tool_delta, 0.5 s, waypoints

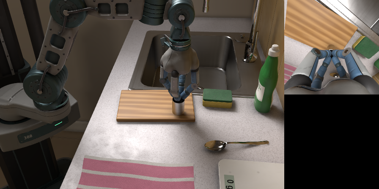R 91 560 793, 1 100 0, 93 -1 -36, 9, tips 0 -13 158, 15 0 158, 0 15 158, -14 0 158. Camera 1549, -2 58 82, 100 4 0

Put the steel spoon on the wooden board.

R463560490488502514537t500481499i518500500m500518500r481500500
